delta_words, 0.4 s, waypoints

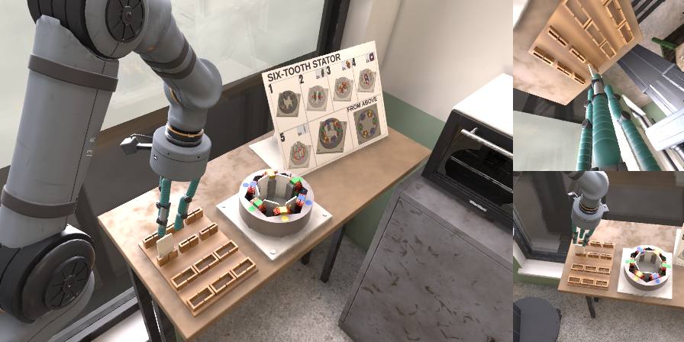R -145 599 492, -21 96 -17, 66 1 -75, 27. Base. Camera 727, 4 67 74, 100 -6 0

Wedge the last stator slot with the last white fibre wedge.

R left 7 down 37 near 8 tipaway 0 B500500500
